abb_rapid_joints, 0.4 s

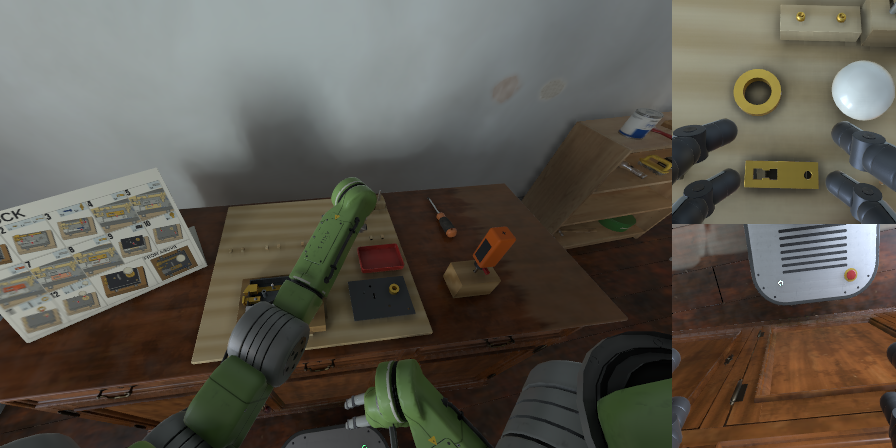R joints -37 -66 45 124 133 130 85, 181 -121 885, 0 0 -100, 9 100 0, 126, tips 18 -74 147, 18 74 147, -18 74 147, -18 -74 147. L joints -34 16 64 27 13 -99 153, 636 -96 1021, 50 1 -87, 0 -100 -1, 59, tips 18 37 147, 18 -38 146, -18 -37 147, -18 37 147. Torso joints 753. Base. Camera 111 -11 1600, 68 -8 -73, -12 -99 0
T_ROB_R: MoveAbsJ [-37.2,-65.9,45.2,124.2,133.2,130.0,85.2], vmax, fine, tool0;
T_ROB_R: g_MoveTo 126.1;
T_ROB_R: Set_thumb [18.4,-73.9,146.7];
T_ROB_R: Set_index [18.4,73.7,146.7];
T_ROB_R: Set_middle [-18.4,73.7,146.7];
T_ROB_R: Set_ring [-18.4,-73.7,146.7];
T_ROB_L: MoveAbsJ [-34.3,16.1,63.9,27.2,13.4,-98.7,153.1], vmax, fine, tool0;
T_ROB_L: g_MoveTo 58.9;
T_ROB_L: Set_thumb [18.4,37.3,146.6];
T_ROB_L: Set_index [18.4,-37.6,146.5];
T_ROB_L: Set_middle [-18.4,-37.0,146.6];
T_ROB_L: Set_ring [-18.4,37.0,147.0];
Set_torso [753.4];
Set_base [0.0,0.0,0.0];

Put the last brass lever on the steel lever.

T_ROB_R: MoveAbsJ [-37.3,-65.9,45.2,124.2,133.2,130.0,85.3], vmax, fine, tool0;
T_ROB_L: MoveAbsJ [-34.1,14.8,62.2,27.8,12.3,-95.3,152.4], vmax, fine, tool0;
T_ROB_L: g_MoveTo 58.4;
T_ROB_L: Set_thumb [18.4,37.1,146.6];
T_ROB_L: Set_index [18.4,-37.3,146.4];
T_ROB_L: Set_middle [-18.4,-37.7,147.2];
T_ROB_L: Set_ring [-18.4,37.1,146.9];
